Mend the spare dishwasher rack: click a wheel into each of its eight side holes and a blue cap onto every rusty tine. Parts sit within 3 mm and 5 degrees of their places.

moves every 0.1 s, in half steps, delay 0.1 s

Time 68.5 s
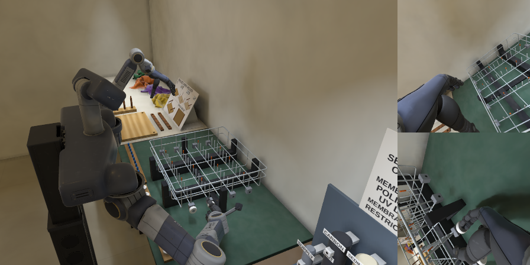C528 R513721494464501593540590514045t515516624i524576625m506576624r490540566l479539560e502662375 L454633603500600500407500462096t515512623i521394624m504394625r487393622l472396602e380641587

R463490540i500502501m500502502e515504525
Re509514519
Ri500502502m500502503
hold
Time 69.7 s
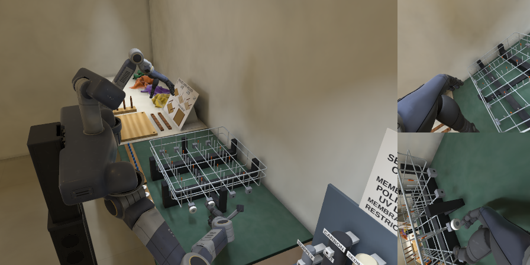C528 R512721483443504582552579532047t515516624i524578626m506578627r490540566l479539560e489674367 L453633604500600500408500462096t515512623i521394624m504394625r487393622l472396602e380641587

R471502475514456459500e484524501
R467502482514458459500e493516504
R465500483514458459500e496514504
R462500483514456459500e497514506
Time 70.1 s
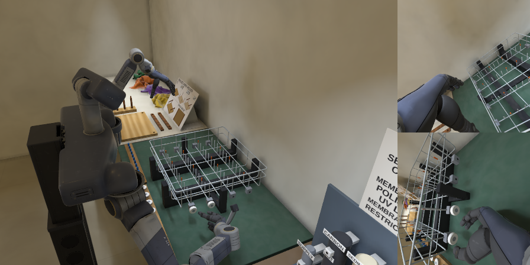C528 R506722478424515564558560555046t515516624i524577626m506577625r490540566l479539560e487678367 L453634604500600500408500462096t515512623i521394624m504394625r487393622l472396602e380641587

R461500485515456461500e501510507
R459502486515458461500e503506506
R459500486514458459500e504502504
R459500486514458459500e504500504
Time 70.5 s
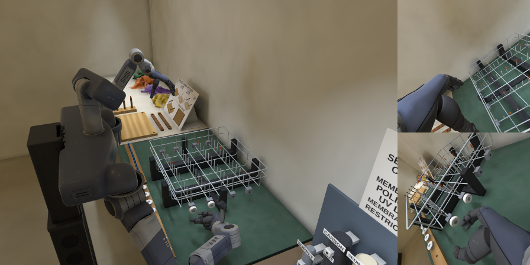C528 R497723473415534540551535579046t515516624i524577626m506577625r490540566l479539560e487680368 L453634604500600500408500462096t515512623i521394624m504394625r487393622l472396602e380641587

R458500487514456459500e506498503
R458500487514456459500e506496503
R457498486515458461500e506492500
R455498484515458461500
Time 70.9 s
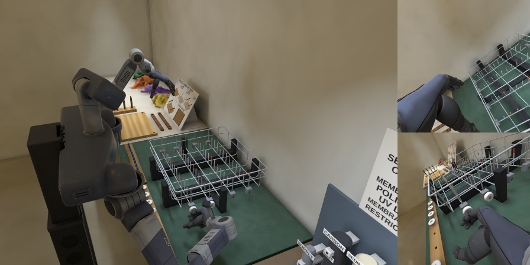C528 R488724470420558517529513595046t515516624i524577626m506577625r490540566l479539560e487680368 L453634604500600500407500462096t515512623i521394624m504394625r487393622l472396602e380641587

R455500484514458459500
R454500486514458459500
R454500486514458462500
R455500484514458462500e506486497
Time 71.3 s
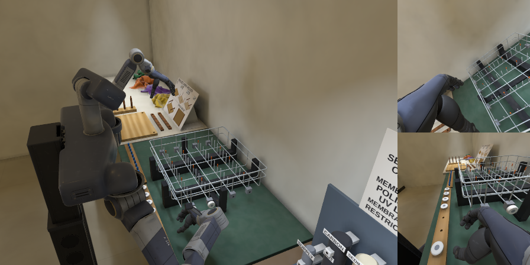C528 R479725466439579501498497600046t515516624i524577626m506577625r490540566l479539560e488678367 L453634604500600500408500462096t515512623i521394624m504394625r487393622l472396602e380641587

R455502484514458459500e507482496
R452504484514458459500e507484496
R454504483514458462500e506486497
R457508483514458462500e504488499
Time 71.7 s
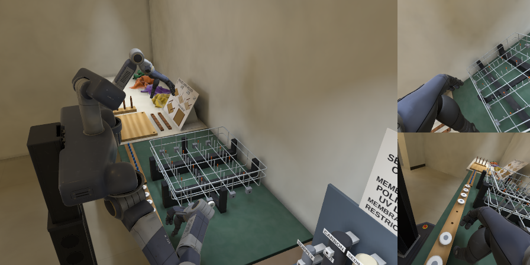C528 R470726463467594494464493593046t515516624i524577626m506577625r490540566l479539560e489675366 L453634604500600500408500462096t515512623i521394624m504394625r487393622l472396602e380641587

R461512485514460462500e506490500
R471514489512468469500e506492500
R482514492508478479500
R490510495505488490500
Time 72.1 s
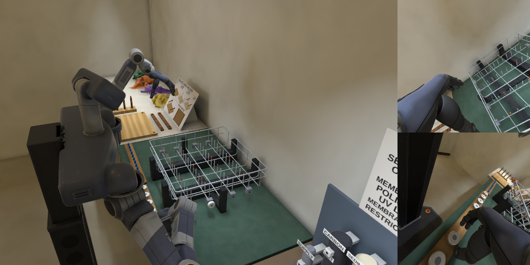C528 R463729460496600499437498578046t515516624i524577626m506577625r490540566l479539560e490672366 L453634604500600500408500462096t515512623i521394624m504394625r487393622l472396602e380641587

hold
hold
hold
R499510499
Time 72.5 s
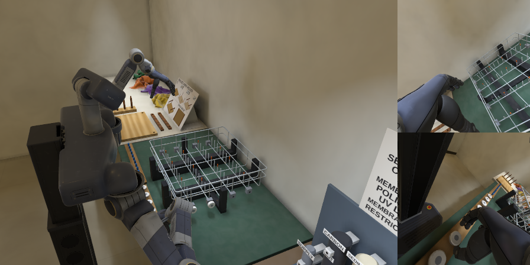C528 R462730460500600500433500574046t515516624i524577626m506577625r490540566l479539560e490672366 L453634604500600500408500462096t515512623i521394624m504394625r487393622l472396602e380641587

R500522497t500504500i500495500m500496500
R500528497m500495500
R500526497t500504500i500494500m500495500
R497520497t500504500i500494500m500495500
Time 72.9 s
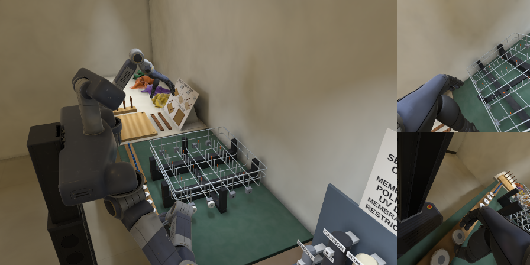C528 R462735460500600500433500574039t515519624i524573626m506574625r490540566l479539560e489674366 L453634604500600500408500462096t515512623i521394624m504394625r487393622l472396602e380641587

R499514499t500504500i500494500m500495500
R499508499t500504500i500494500m500495500
Rt500504500i500494500m500495500
Rt500501500i500498500m500499500
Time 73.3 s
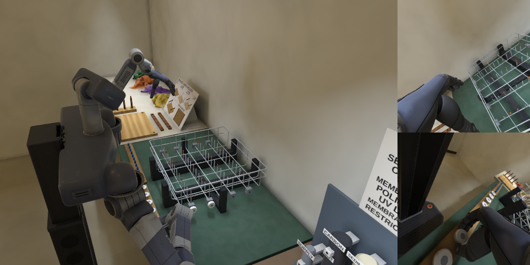C528 R462738460500600500433500575030t515522624i524567626m506568625r490540566l479539560e489675367 L453634604500600500408500462096t515512623i521394624m504394625r487393622l472396602e380641587

Rt500507499i499496499m500498499r500500499l500500499
Rt501513497i499494498m500495498r500500497l501500497
R501498499499502501500t501516496i499492497m500493497
R508482500497510508500r500500497
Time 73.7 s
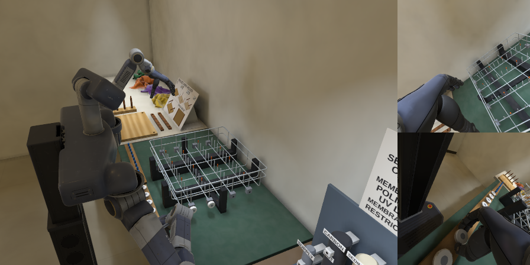C528 R462738460500600500433500575028t515524624i524566626m506568625r490540564l479539558e489675367 L453634604500600500408500462096t515512623i521394624m504394625r487393622l472396602e380641587

R518466505494518517500t502516496i499490497m500491497r500500497l501500497
R534462512489528527500
R550466519487538536500r500500497
R560474520486544541500m499492498r500500497l500500498
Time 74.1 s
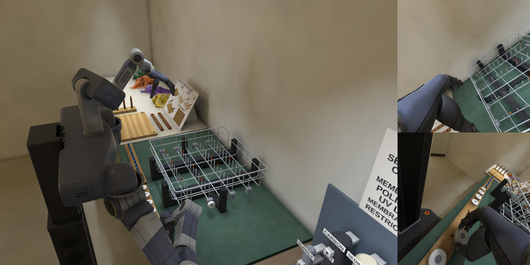C528 R468731462483598495448495585028t515524624i525566625m507567625r491540561l480539555e489675367 L453634604500600500408500462096t515512623i521394624m504394625r487393622l472396602e380641587

R564482522486544541500
R566488523486544541500e515506519
R567492522486544541500i498491498r499501498l500501498
R570494522486542541500
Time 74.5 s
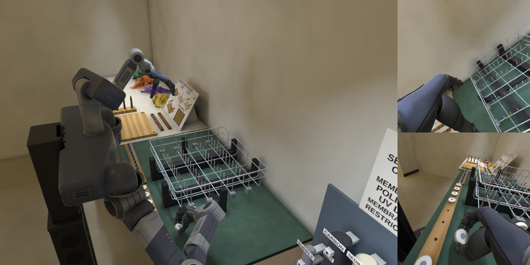C528 R481727467451587496482494598027t515524624i525565625m506567625r491540558l479539553e491677370 L453634604500600500408500462096t515512623i521394624m504394625r487393622l472396602e380641587

R569496524486542541500
R567498522485544539500e515506522
R567500519485544539500r500502499l500501499e515502519
R567500519486544538500e513504520
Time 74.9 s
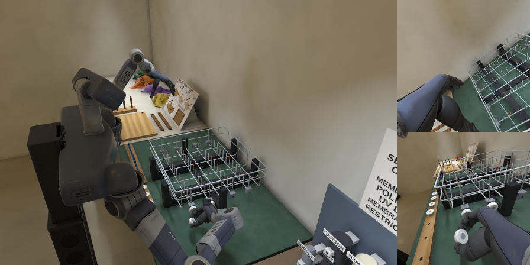C528 R496725473427568508515505599027t515524624i524566626m506567625r490541557l479540552e494679375 L453634604500600500408500462096t515512623i521394624m504394625r487393622l472396602e380641587

R566502518487544539500e511506520
R566502518486544541500
R564504519485544539500
R564506519485542539500
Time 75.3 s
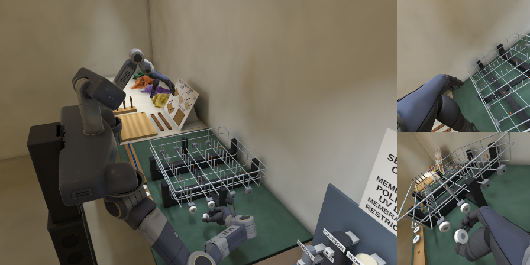C528 R513725479415542532545527585027t515524624i524566626m506567625r490542556l478541551e498680380 L453634604500600500408500462096t515512623i521394624m504394625r487393622l472396602e380641587

R563506518486542541500
R562506516486544541500e512498516
R562506516485544539500e514492515
R560506518485544539500e514494517
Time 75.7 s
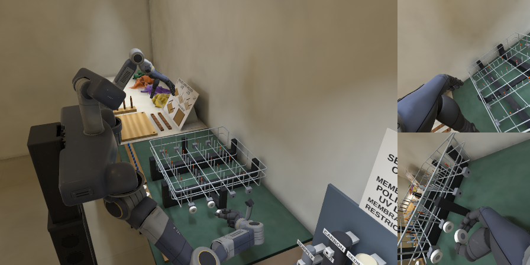C528 R526725483419522554557549566027t515524624i524566626m506567625r490542556l478541551e499681383 L453634604500600500408500462096t515512623i521394624m504394625r487393622l472396602e380641587

R557508523486544541500e512496519
R553508524486544541500
R549506529485544539500e508502517
R541506533485544539500
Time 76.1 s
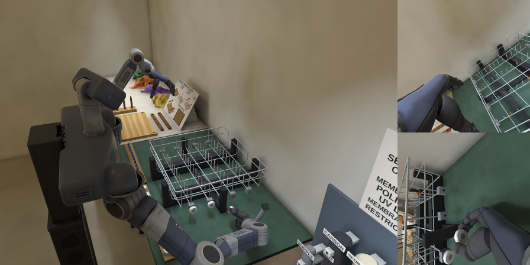C528 R539727489436506577555573540027t515524624i524566626m506567625r490542556l478541551e502680387 L453634604500600500408500462096t515512623i521394624m504394625r487393622l472396602e380641587

R531506536487542539500
R517504536489534532500
R506502533491524522500
R501500518497514511500
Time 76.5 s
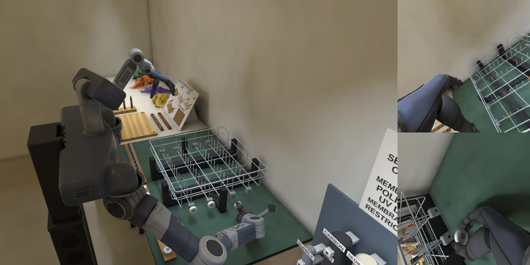C528 R546728498459500591542589518027t515524624i524566626m506567625r490542556l478541551e505678391 L453634604500600500408500462096t515512623i521394624m504394625r487393622l472396602e380641587

hold
R497498497500500500500
hold
R497500500
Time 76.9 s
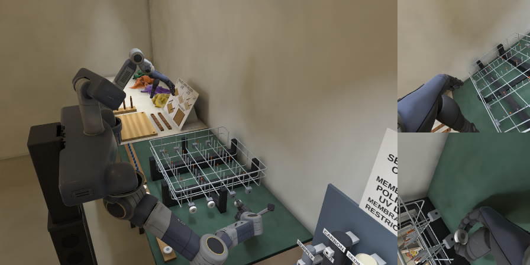C528 R546728500463500593539591516027t515524624i524566626m506567625r490542556l478541551e506677392 L453634604500600500408500462096t515512623i521394624m504394625r487393622l472396602e380641587

R495500510499500499500
R492498521496498498500
R489498524
R489498521
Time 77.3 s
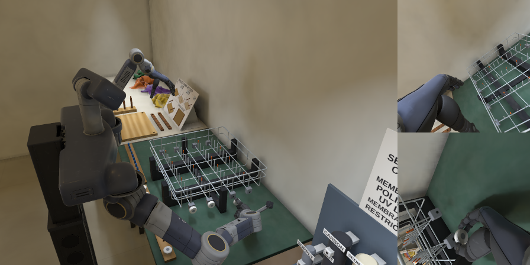C528 R545728504462502592540591515027t515524624i524566626m506567625r490542556l478541551e507677394 L453634604500600500408500462096t515512623i521394624m504394625r487393622l472396602e380641587

R491498517
R492498515
R492500512e507494513
R495500510e507492510
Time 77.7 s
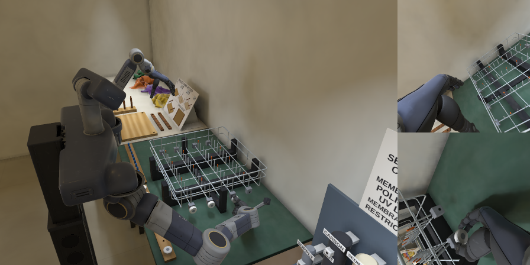C528 R544728508462502592540591515027t515524624i524566626m506567625r490542556l478541551e508677396 L453634604500600500408500462096t515512623i521394624m504394625r487393622l472396602e380641587

R496498504e504498507
Re501500504
hold
R499500499
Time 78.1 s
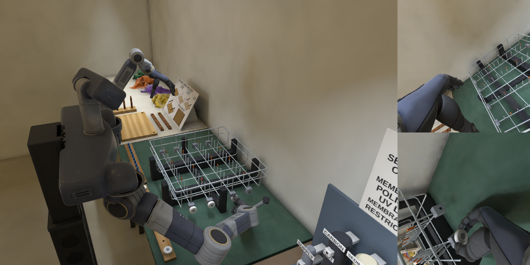C528 R543728509462502592540591514027t516524624i524566626m506567625r490542556l478541551e509675397 L453634604500600500407500462096t515512623i521394624m504394625r487393622l472396602e380641587

Rt500512498i498493498m501494498r500501500
Rt500504499i499498499m500498499r500501500
R497498500t500499500i500501500m500501500r500499500
Rt500498500i501502500m499502500r500499500
Rt500497500i500503500m500503500
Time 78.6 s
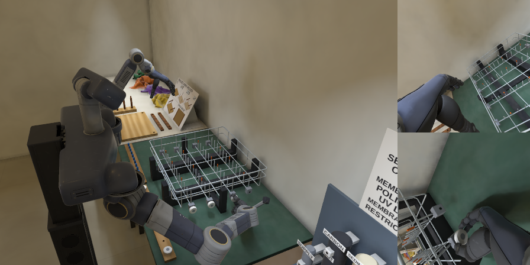C528 R543728509462502592540591514030t515522624i524567626m506568625r490542556l478541551e509675397 L453634604500600500408500462096t515512623i521394624m504394625r487393622l472396602e380641587

R499498496t500496500i500504500m500504500
R502498493t500493500i500510500m500509500r500500503l500499501
R503498486t500497500m500507500r500499504l500498505
R504494477i500506500r500499507l500499504
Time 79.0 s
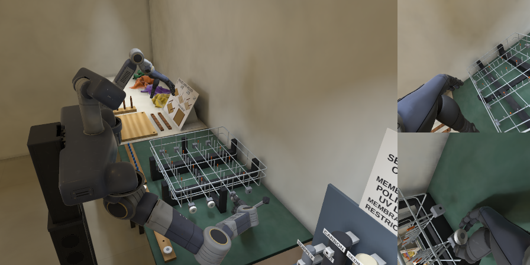C528 R543728508462502592540591515039t515518624i524572626m506573626r490542557l478541551e508675397 L453634604500600500408500462096t515512623i521394624m504394625r487393622l472396602e380641587

R497484476503502500500m501501500l500499503
R491476478i499500500r500499504l501500504
R486472485r500500502
R486472494501500501500r500500502l501500504
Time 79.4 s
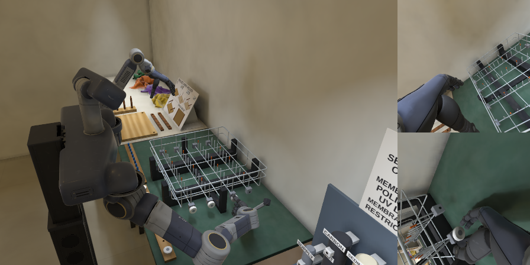C528 R543725504463501593540590515046t515517624i524578626m506577625r490540564l478539556e507674392 L453634604500600500408500462096t515512623i521394624m504394625r487393622l472396602e380641587

R490480501r500500502l500500502
R490492510
R485496519
R476494527
